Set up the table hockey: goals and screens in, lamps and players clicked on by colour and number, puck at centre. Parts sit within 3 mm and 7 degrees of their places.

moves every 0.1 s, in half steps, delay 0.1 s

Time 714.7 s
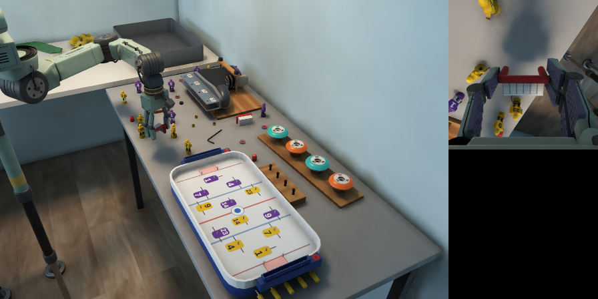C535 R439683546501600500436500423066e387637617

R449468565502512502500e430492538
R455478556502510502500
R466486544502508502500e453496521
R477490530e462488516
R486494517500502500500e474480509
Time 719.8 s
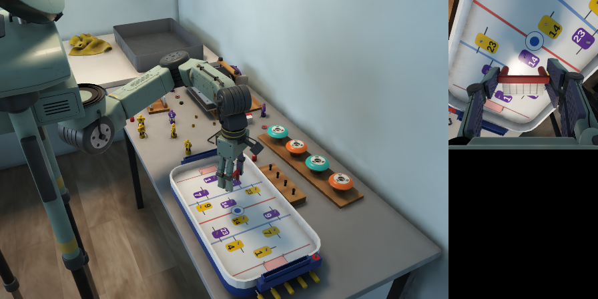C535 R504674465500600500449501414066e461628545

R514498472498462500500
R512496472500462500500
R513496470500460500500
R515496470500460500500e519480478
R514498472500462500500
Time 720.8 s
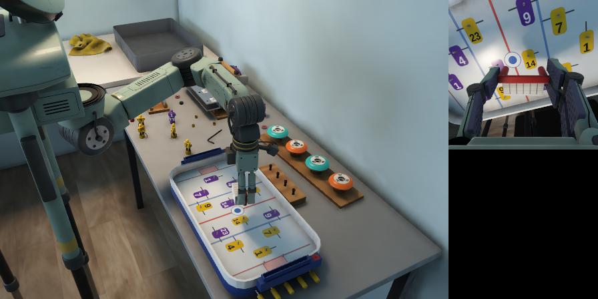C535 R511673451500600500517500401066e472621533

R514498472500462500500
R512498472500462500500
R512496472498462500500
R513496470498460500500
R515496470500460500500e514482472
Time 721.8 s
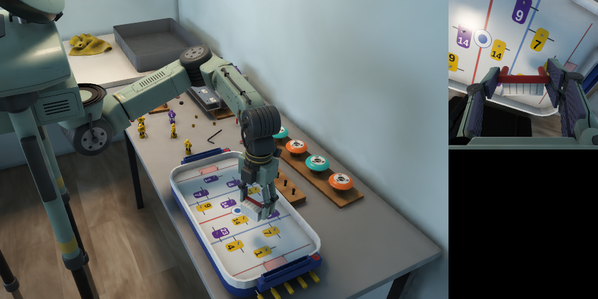C535 R518671436500600500577500436066e480613518

R515498470500462498500
R514500472498462500500
R512500472498460500500
R512502472500462500500e510490472
R513502470500462500500e509484467
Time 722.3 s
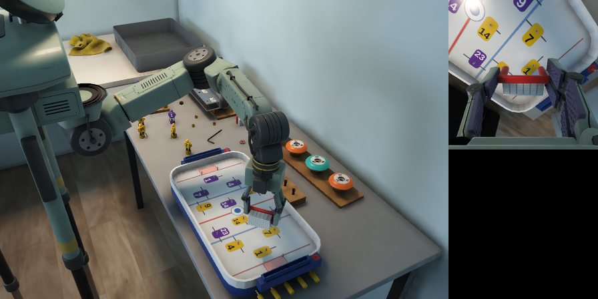C535 R522671428500600500594500467066e483612511

R515504470500460500500e509490469
R514506472500460500500
R514506472500462498500
R512508472498462498500e517524477
R512512474498460500500e519530478
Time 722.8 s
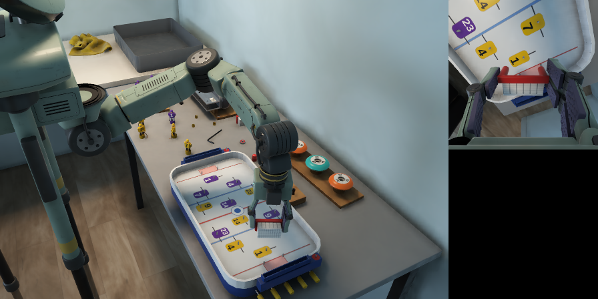C535 R525673420500600500600500505066e487611502

R511516476500460500500
R511518476500460500500
R509524477500462500500
R510540480500468500500
R508552483500478500500e510518484
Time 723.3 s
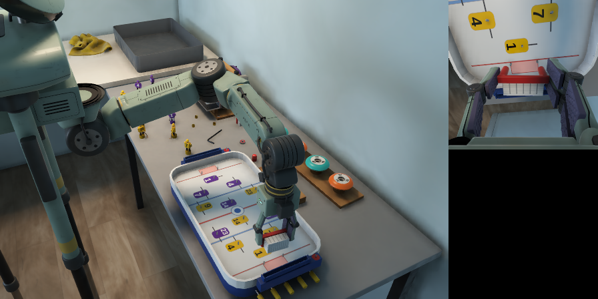C535 R528679414500600500593500538066e490616496

R504548489500488500500
R501536496
R500520500
hold
hold
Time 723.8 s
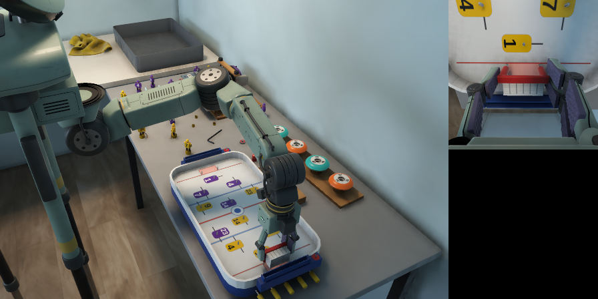C535 R529687413500600500590500543066e491619494

hold
R500500500
hold
R500506500
R500510500
R500512500
R500512500
R500512500
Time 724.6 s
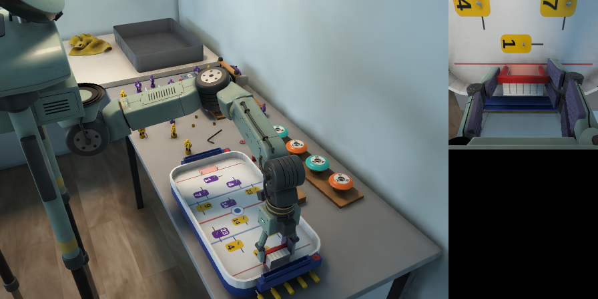C535 R529689413500600500590500543066e492620494

R500514500
R500516500
R500516500
R500516498
R500516498
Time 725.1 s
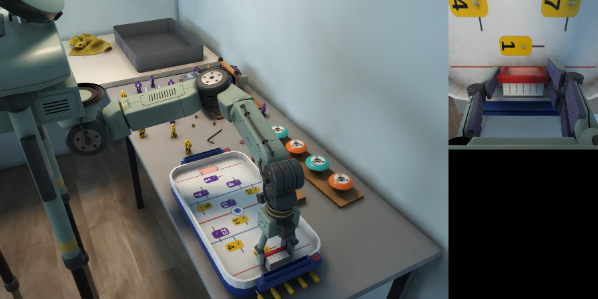C535 R529691413500600500590500543066e492621495

R500520498e500502500
R500524498
R500502500
hold
hold
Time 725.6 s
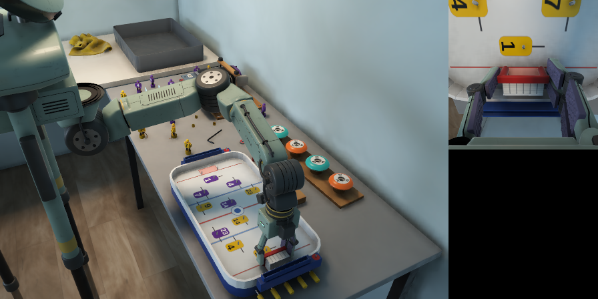C535 R529691413499600500590500543066e492621494

hold
hold
hold
R500500498500500500514
hold
hold
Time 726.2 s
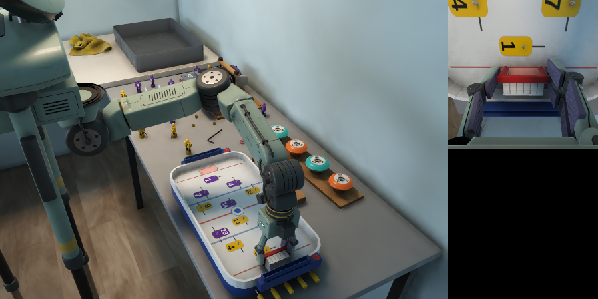C535 R529691413499600500590501543067e492621494

hold
hold
hold
R500492500
R500472500
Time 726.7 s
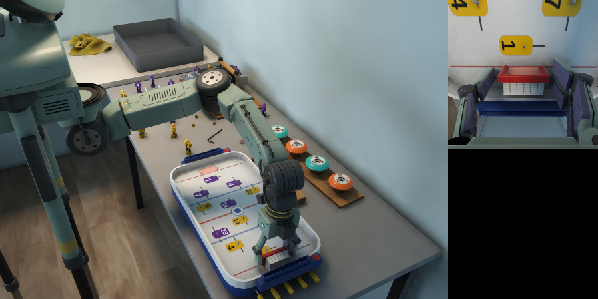C535 R529691413499600500590500543080e492621494

R499452506500498498500
R497434522500496498500
R497432542500490500504
R496450567500478502500
R495472581500468502500e469476567
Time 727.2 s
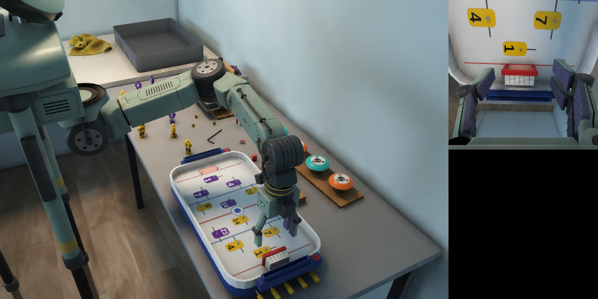C535 R528676421500600500587500550084e488614502

R497490583500464500500e467480569
R495498581500462500500e466484564
R495502579500460500500e465488560
R495504579500460502500e463492560
R495504579500462502500e464494554
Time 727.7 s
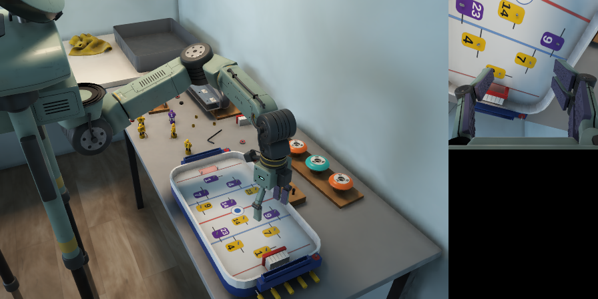C535 R527675439501600499567500574084e481611516

R495504579500462500500e462494551
R496504577502462500500e464508554
R496504577500462500500e468524553
R495504579500460500500e464522552
R495504581500460500500e459508547
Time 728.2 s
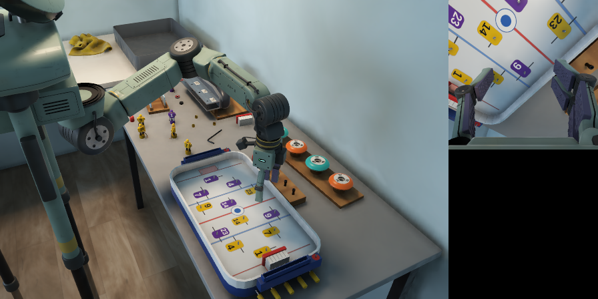C535 R526676462501600499535500594084e469613533

R496504577500462500500e459496538
R496504577500462502500e457496538
R495504579500462502500e456494535
R495504579502462500500
R494504576502462500500
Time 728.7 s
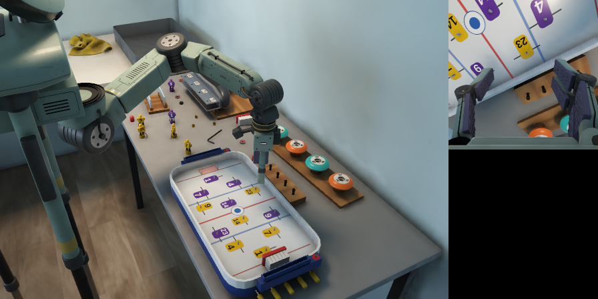C535 R525677480500600499504501600084e460612542

R494504576500460500500
R496504577500460500500
R495504579500462500500e458496524
R496504577500462500500e461490518
R495502579500462500500
